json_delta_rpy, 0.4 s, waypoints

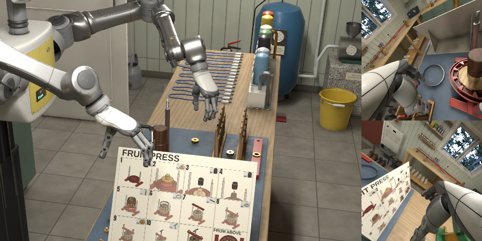R 536 -426 362, 0 0 -100, 100 0 0, 104, tips 9 -10 133, 25 112 135, 7 113 135, -11 113 131. L 660 129 244, -9 7 -99, -72 69 11, 56, tips 13 -15 134, 26 -87 136, 6 -87 136, -11 -44 71. Base. Camera 898 -1660 1110, -15 88 -45, 98 18 2

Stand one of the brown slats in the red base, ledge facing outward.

{"right": {"position": {"x": 0.3, "y": 0.1, "z": -0.2}, "rotation": {"roll": 0.0, "pitch": 0.1, "yaw": 0.0}}, "left": {"position": {"x": 50.9, "y": 50.6, "z": -53.6}, "rotation": {"roll": 2.3, "pitch": 1.5, "yaw": 38.0}, "thumb": {"thumb_x": -0.5, "thumb_y": -0.1, "thumb_z": 0.0}, "index": {"index_x": 0.0, "index_y": 0.2, "index_z": 0.0}, "ring": {"ring_x": 0.0, "ring_y": 0.1, "ring_z": -0.5}}, "base": {"forward": 0.1, "left": -0.1, "turn_left": 0.0}}
